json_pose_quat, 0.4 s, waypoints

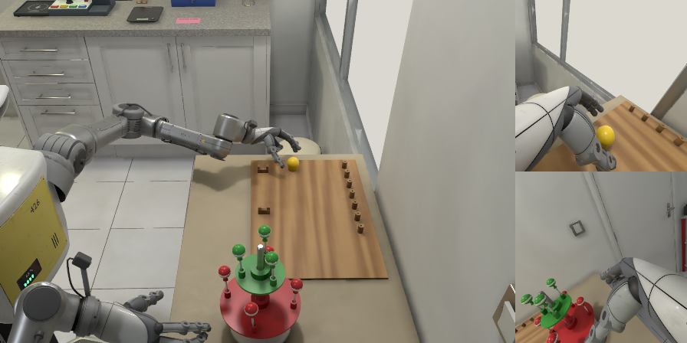R 510 -120 258, 43 73 -53, 85 -52 -2, 104, tips 9 -10 133, 25 112 135, 7 113 135, -11 113 131. L 602 654 61, 73 -23 -65, -31 -95 0, 82, tips 11 -1 134, 26 -99 136, 7 -100 135, -11 -44 71. Base. Camera 752 -586 986, -16 76 -62, 98 20 0
{"right": {"position": [0.510, -0.120, 0.258], "rotation": [0.243, -0.765, -0.424, -0.418], "gripper": 0.104, "thumb": [0.009, -0.010, 0.133], "index": [0.025, 0.112, 0.135], "middle": [0.007, 0.113, 0.135], "ring": [-0.011, 0.113, 0.131]}, "left": {"position": [0.602, 0.654, 0.061], "rotation": [0.066, 0.896, -0.141, 0.416], "gripper": 0.082, "thumb": [0.011, -0.001, 0.134], "index": [0.026, -0.099, 0.136], "middle": [0.007, -0.100, 0.135], "ring": [-0.011, -0.044, 0.071]}, "base": [0.000, 0.000, 0.000]}

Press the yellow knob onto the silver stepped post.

{"right": {"rotation": [0.244, -0.765, -0.424, -0.419]}, "left": {"position": [0.612, 0.650, 0.044], "gripper": 0.052, "thumb": [0.013, -0.017, 0.134], "index": [0.025, -0.083, 0.136], "middle": [0.007, -0.083, 0.135], "ring": [-0.011, -0.044, 0.070]}}
